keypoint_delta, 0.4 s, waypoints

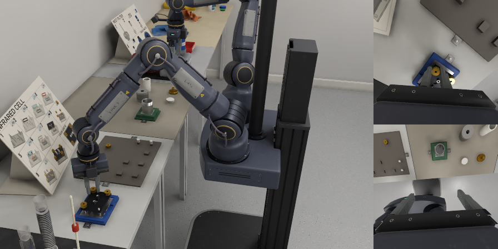R -39 586 1603, 0 100 0, 20 0 98, 110. L -300 853 1054, 0 100 0, 94 0 33, 20. Base. Camera 900, 1 50 87, 100 -1 0

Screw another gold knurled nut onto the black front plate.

R500500500500500500500500500 L499501500488500469514500529 B500500500
